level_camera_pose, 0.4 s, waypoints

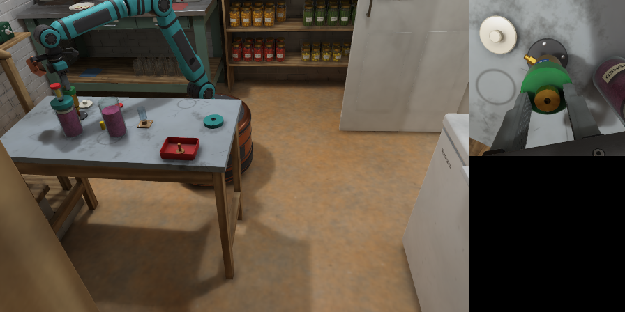R -806 704 1462, 0 100 1, 64 0 -77, 36. Base. Camera 1674, -4 62 78, 100 6 0
R298676615500600501564500423036 B500500500

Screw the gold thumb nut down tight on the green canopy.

R299676616501600500587500450019
